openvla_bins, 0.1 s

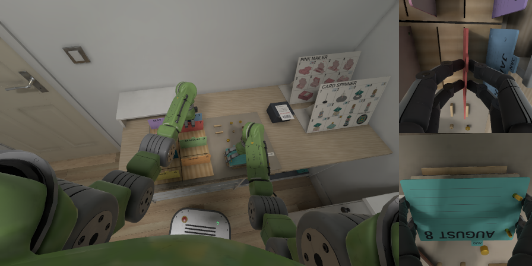R 228 128 877, 0 53 85, -99 14 -8, 126, tips 18 -81 141, 18 81 141, -18 81 141, -18 -82 141. L -59 -54 908, 0 52 86, -16 -85 51, 0, tips 18 7 147, 18 -8 147, -18 -8 147, -18 8 147. Base. Camera 849, 0 -52 -86

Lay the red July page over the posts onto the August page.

128 128 128 128 128 128 255 128 124 126 128 135 126 128 134 126 128 120 125 128 128 128 128 128 128 0 128 126 126 128 132 125 128 131 125 128 125 125 128 128 128
